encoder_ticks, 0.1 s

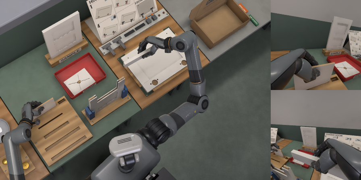R joints -17 68 60 98 -72 92 -164, 382 -440 360, 10 61 -78, 99 -12 4, 8, tips 17 33 123, 25 58 124, 6 57 124, -13 56 120. L joints 30 51 -26 97 -98 46 -152, 587 67 128, -6 -69 -72, -99 15 -7, 0, tips 17 -38 123, 24 -54 125, 6 -53 124, -13 -52 121. Torso joints 565. Base. Camera -44 216 1929, 19 -30 -94, -70 -71 8
1856,2820,2730,3161,1226,3098,184,8,17,33,123,25,58,124,6,57,124,-13,56,120,2388,2633,1747,3148,931,2569,320,0,17,-38,123,24,-54,125,6,-53,124,-13,-52,121,565,0,0,2048

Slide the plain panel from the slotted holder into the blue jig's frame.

1856,2820,2730,3161,1226,3099,184,0,21,66,108,23,38,114,6,42,115,-13,52,119,2430,2656,1759,3174,933,2606,377,0,22,-70,106,22,-33,114,6,-45,119,-13,-46,119,565,0,0,2048
